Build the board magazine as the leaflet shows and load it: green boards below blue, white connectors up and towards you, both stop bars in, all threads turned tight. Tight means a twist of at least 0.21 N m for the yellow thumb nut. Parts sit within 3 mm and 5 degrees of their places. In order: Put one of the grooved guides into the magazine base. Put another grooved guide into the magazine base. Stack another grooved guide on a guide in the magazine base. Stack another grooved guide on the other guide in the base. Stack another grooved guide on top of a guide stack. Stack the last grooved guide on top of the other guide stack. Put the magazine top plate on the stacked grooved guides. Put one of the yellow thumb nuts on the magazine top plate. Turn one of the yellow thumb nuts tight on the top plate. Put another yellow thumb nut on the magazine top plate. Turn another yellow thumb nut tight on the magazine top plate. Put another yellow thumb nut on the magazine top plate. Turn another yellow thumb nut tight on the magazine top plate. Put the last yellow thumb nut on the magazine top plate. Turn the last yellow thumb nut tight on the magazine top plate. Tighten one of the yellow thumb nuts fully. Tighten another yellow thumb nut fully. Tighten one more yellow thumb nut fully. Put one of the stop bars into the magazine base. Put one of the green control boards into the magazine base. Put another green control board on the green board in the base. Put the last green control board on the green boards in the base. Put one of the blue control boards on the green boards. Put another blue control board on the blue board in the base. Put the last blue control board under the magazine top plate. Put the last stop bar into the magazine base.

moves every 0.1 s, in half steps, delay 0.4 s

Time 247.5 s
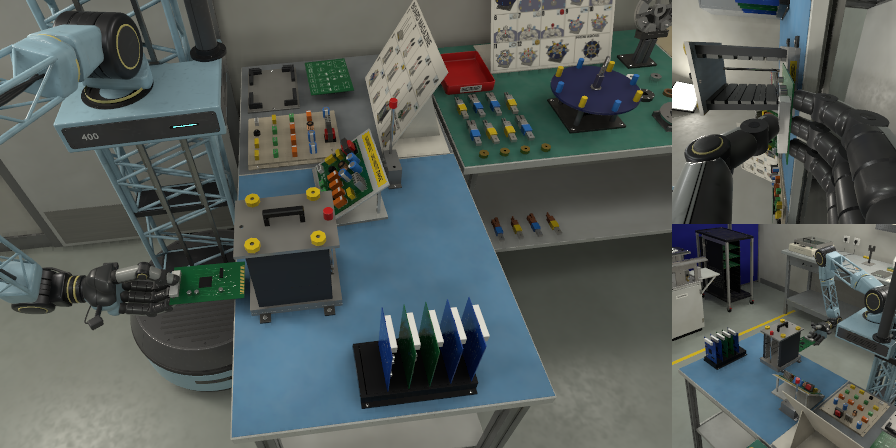C548 R399720402599510511490599499007t500484675i530515677m500515678r470515677e349601372

R520500502
R518500503e514500498
R516498502e518504498
R512500501e511500498
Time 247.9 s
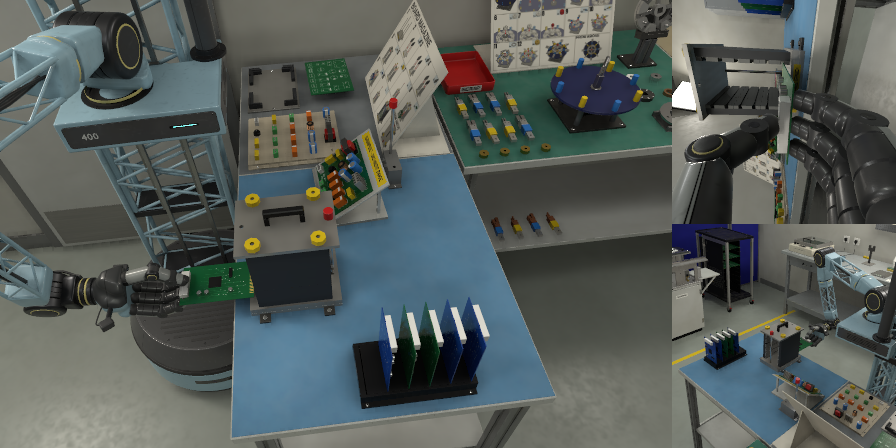C548 R405720402599507511493600499007t500484675i530515677m500515678r470515677e351603371

hold
hold
hold
hold
